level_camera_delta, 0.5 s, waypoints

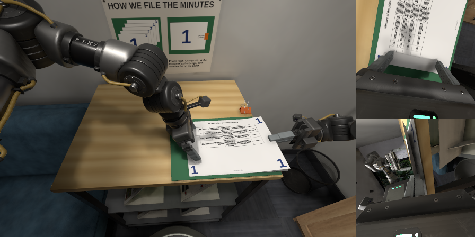R 316 441 303, -98 19 -8, 19 98 1, 2. L 52 433 290, 42 91 2, 6 0 -100, 110. Base. Head 2 48. Camera 466, 0 74 67, 100 0 0

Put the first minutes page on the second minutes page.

R501496501500499499517 L505513500500500500500 B500500500
